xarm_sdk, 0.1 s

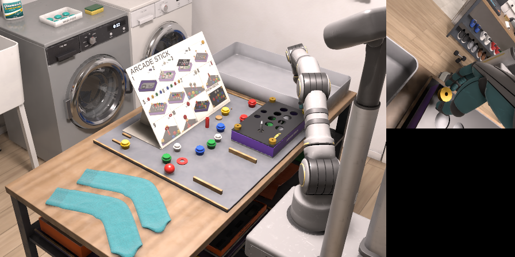R 303 -420 79, 21 -3 -98, -97 15 -21, 32, tips 13 17 104, 18 61 105, 4 62 105. Base. Camera -305 1063 1023, 50 -66 -55, -79 -61 1
arm.set_servo_cartesian([303.5, -420.3, 78.7, -168.0, -0.1, -99.1])
arm.set_gripper_position(339)
arm.move_thumb(12.6, 16.7, 104.2)
arm.move_index(18.3, 61.3, 105.2)
arm.move_middle(3.7, 61.5, 105.3)
base.move(0.0, 0.0, 0.0)

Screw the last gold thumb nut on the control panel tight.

arm.set_servo_cartesian([303.2, -421.2, 79.4, -167.9, -0.1, -65.9])
arm.move_thumb(12.6, 16.9, 104.2)
arm.move_index(18.2, 61.4, 105.2)
arm.move_middle(3.7, 61.6, 105.2)
